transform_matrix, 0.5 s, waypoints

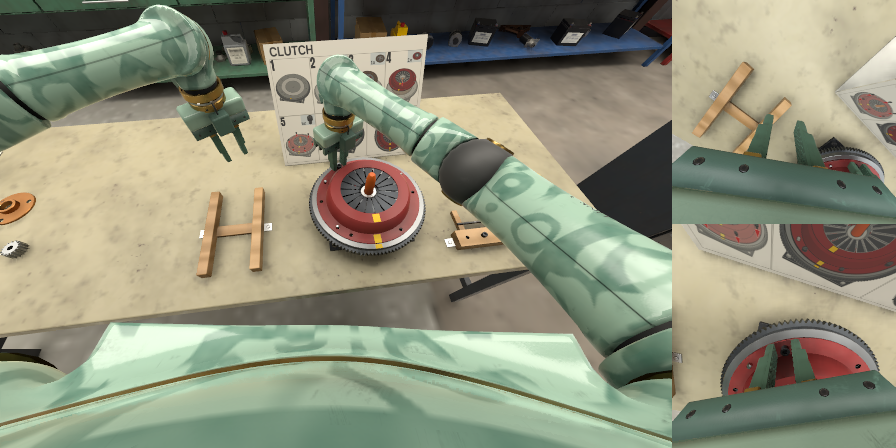R 564 6 86, 0 0 -100, 61 -79 0, 21. L 522 245 159, 1 0 -100, 62 -79 1, 30. Base. Camera 128 2 529, 49 1 -87, 2 -100 0
right matrix: 0.790 0.613 0.004 0.564 0.613 -0.790 -0.001 0.006 0.003 0.003 -1.000 0.086; gripper: 0.021
left matrix: 0.786 0.619 0.007 0.522 0.619 -0.786 -0.001 0.245 0.004 0.005 -1.000 0.159; gripper: 0.030
base: 0.000 0.000 0.000

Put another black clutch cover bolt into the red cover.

right matrix: 0.757 0.654 0.004 0.559 0.654 -0.757 0.000 -0.017 0.002 0.003 -1.000 0.122; gripper: 0.029
left matrix: 0.786 0.618 0.008 0.521 0.618 -0.786 0.000 0.245 0.006 0.005 -1.000 0.159
